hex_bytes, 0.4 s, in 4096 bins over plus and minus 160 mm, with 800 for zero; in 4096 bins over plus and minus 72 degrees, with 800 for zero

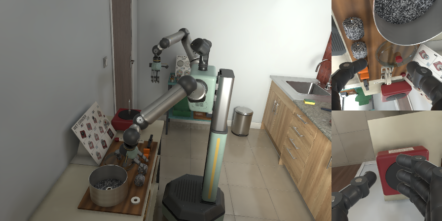R -45 616 1863, 0 100 0, -16 0 -99, 27, tips 0 -23 145, 23 21 147, 0 21 147, -23 21 147. L -164 785 1044, -17 88 44, -97 -24 10, 54, tips 0 37 145, 23 -102 129, 0 -35 147, -23 -102 129. Base. Camera 1016, 2 43 90, 100 -5 0

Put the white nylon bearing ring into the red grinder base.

800800800800800800C81800800800800800800800800800800800800AC05B96BB8017EC5B8914800800800800800800800800800800800800800800800
